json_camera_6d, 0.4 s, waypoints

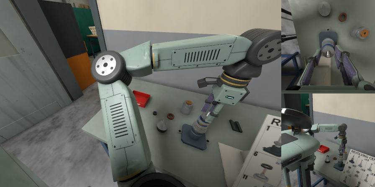R 272 81 373, 0 78 62, 42 -57 71, 41. Base. Camera 481, 0 -78 -62
{"arm": {"position": [0.272, 0.081, 0.373], "rotation": [-0.909, -0.262, 0.325, 0.417, -0.567, 0.710], "gripper": 0.041}, "base": [0.000, 0.000, 0.000]}

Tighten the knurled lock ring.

{"arm": {"position": [0.272, 0.082, 0.373], "rotation": [-0.739, -0.422, 0.526, 0.674, -0.462, 0.576], "gripper": 0.025}, "base": [0.000, 0.000, 0.000]}
